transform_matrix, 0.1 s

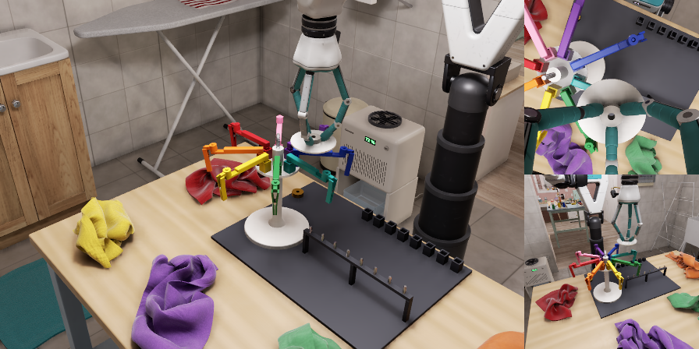R 568 -60 295, -1 0 -100, 22 98 0, 22, tips 0 -17 198, 15 9 198, -15 9 198. Base. Camera 1308 514 803, -61 -58 -54, -69 72 0
matrix: -0.977 0.215 -0.011 0.568 0.215 0.977 -0.002 -0.060 0.011 -0.004 -1.000 0.295; gripper: 0.022; thumb: 0.000 -0.017 0.198; index: 0.015 0.009 0.198; middle: -0.015 0.009 0.198
base: 0.000 0.000 0.000

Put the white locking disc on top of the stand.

matrix: -0.975 0.224 -0.006 0.591 0.224 0.975 -0.006 -0.120 0.004 -0.007 -1.000 0.292; gripper: 0.007; thumb: 0.000 -0.009 0.196; index: 0.005 0.001 0.194; middle: -0.005 0.002 0.195
